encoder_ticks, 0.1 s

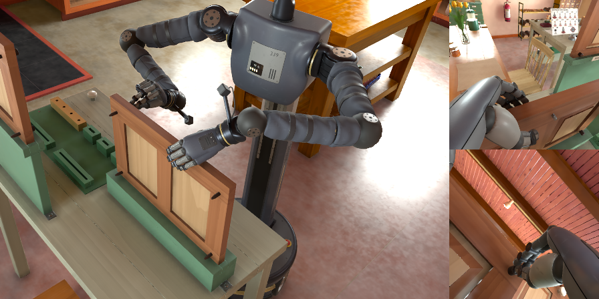R joints 41 63 -83 130 -78 -86 91, 495 -245 354, 96 -26 -2, 8 25 96, 0, tips 15 41 124, 24 50 126, 6 50 125, -10 41 60, -22 40 55. L joints 90 35 -82 87 98 -45 43, 609 -1 380, -20 -61 -77, -94 34 -2, 43, tips 15 -18 125, 21 -76 126, 4 -75 125, -13 -76 121, -28 -78 110. Torso joints 836. Base. Camera 1399 510 1194, -69 -33 -65, -51 86 10
2516,2766,1101,3528,1157,1075,3083,0,15,41,124,24,50,126,6,50,125,-10,41,60,-22,40,55,3078,2444,1110,3041,3167,1536,2536,43,15,-18,125,21,-76,126,4,-75,125,-13,-76,121,-28,-78,110,836,0,0,2048

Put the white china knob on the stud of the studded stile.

2516,2767,1101,3528,1157,1075,3084,0,15,43,123,23,48,125,6,48,124,-10,41,60,-21,40,54,3088,2454,1116,3019,3184,1488,2487,43,15,-17,124,21,-76,126,4,-76,125,-13,-77,121,-27,-77,110,836,0,0,2048
